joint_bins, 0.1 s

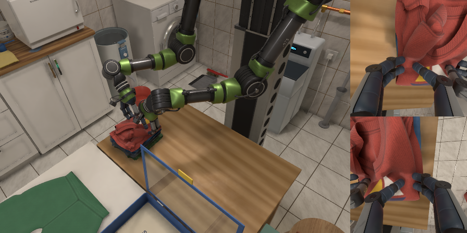R joints 20 8 90 48 -109 79, 504 -273 87, 6 13 -99, 4 -99 -13, 15, tips 0 -17 145, 12 16 147, -12 16 147. L joints -34 18 77 39 -67 119, 504 -158 87, 4 -12 -99, 3 -99 12, 14, tips 0 16 145, 12 -15 146, -12 -15 146. Torso joints 709. Base. Camera 955 486 909, -49 -52 -70, -68 73 -5

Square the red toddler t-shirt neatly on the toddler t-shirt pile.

128 128 129 128 127 129 31 128 128 128 128 128 128 128 128 128 128 128 130 128 127 129 5 128 126 126 128 130 127 128 130 126 128 128 128 128
